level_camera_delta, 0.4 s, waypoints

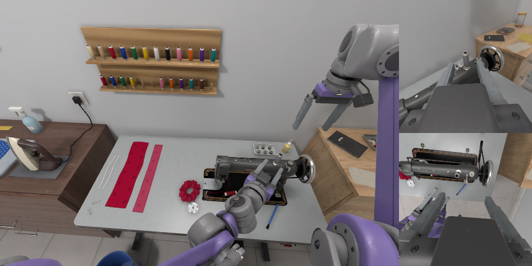R 348 362 381, 0 100 0, 100 0 -7, 80. L 257 508 326, 64 24 73, 76 0 -66, 44. Camera 795, 0 72 70, 100 0 0

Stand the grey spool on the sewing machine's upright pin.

done
